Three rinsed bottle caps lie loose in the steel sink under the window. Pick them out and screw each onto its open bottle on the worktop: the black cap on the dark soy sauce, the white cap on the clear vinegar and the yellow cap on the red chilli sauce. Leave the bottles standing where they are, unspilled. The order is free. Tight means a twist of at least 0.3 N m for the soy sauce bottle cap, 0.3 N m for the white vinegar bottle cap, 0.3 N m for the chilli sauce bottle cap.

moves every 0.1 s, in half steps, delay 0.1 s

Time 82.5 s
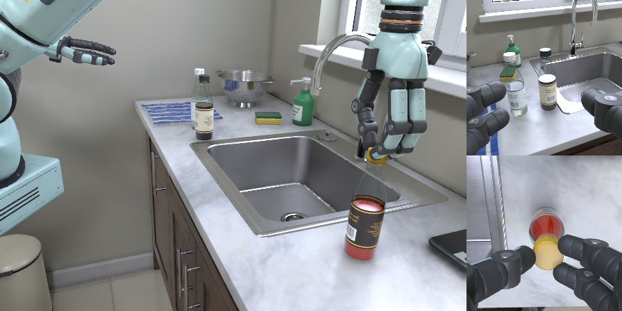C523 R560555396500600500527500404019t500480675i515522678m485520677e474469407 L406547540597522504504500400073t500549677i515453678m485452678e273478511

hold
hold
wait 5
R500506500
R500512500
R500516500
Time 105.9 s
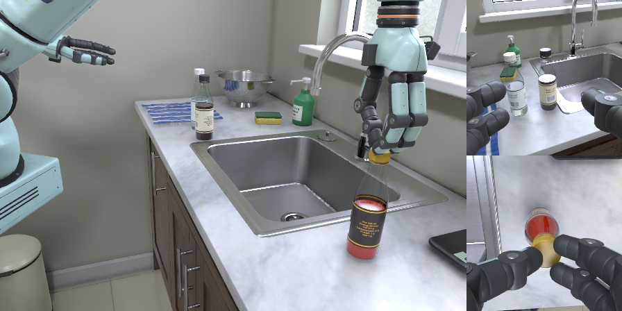C523 R562554396503600494527494404008t500487674i515518677m485517677e473468409 L405547540597522504504500400073t500549677i515453678m485452678e273477511

R502536499
R502542499499500504500
R502548499499502504500
R503552501499504504500 L506500500
R503554501499506504500
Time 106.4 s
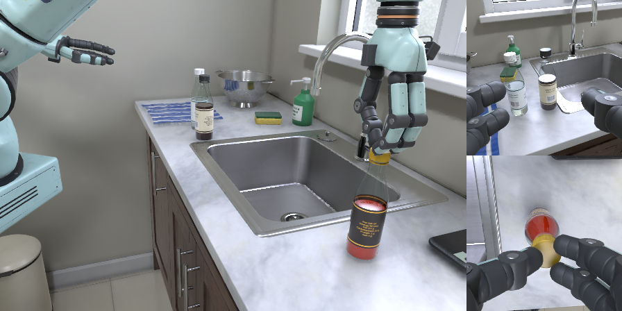C523 R561554396503600494526494404008t500487673i515518677m485517677e474469409 L405547540597522504504500400073t500549677i515453678m485452678e273478511

R502556499500508506500
R502558499500510506500
R502558499500512506500
hold
hold
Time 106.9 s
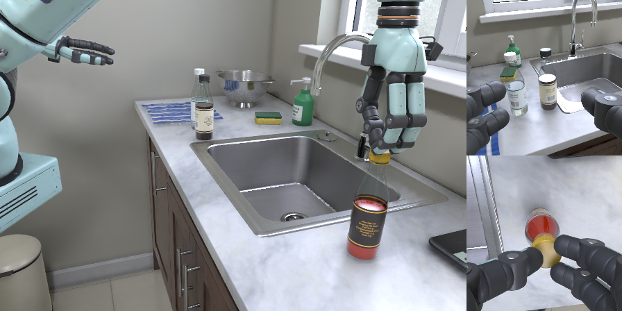C523 R562554397502600494519494402008t500487673i515519677m485517677e474470410 L405547540597522504504500400073t500549677i515453678m485452678e273478511

R502558499499508504500
R502558499499512504500
R502558499500514506500
R502558499500514506500
hold
